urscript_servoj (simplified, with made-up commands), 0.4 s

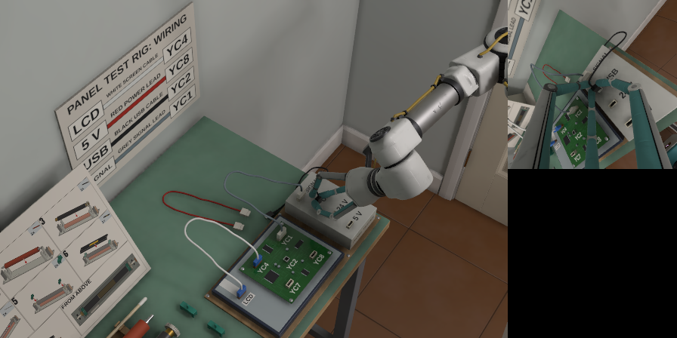R joints 77 61 -89 133 -144 81 81, 512 -211 80, 65 -9 -76, -76 2 -65, 10, tips 0 -9 200, 12 7 200, -10 4 199. Torso joints 390. Base. Camera 172 761 1437, 29 -56 -78, -89 -46 0
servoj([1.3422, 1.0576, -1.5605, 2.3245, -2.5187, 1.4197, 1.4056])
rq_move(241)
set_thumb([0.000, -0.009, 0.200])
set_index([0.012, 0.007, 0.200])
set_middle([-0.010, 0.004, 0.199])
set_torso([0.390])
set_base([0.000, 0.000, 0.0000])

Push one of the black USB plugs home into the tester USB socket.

servoj([1.3422, 1.0636, -1.5602, 2.3188, -2.5174, 1.4103, 1.3986])
rq_move(255)
set_index([0.001, 0.004, 0.196])
set_middle([0.001, 0.003, 0.196])
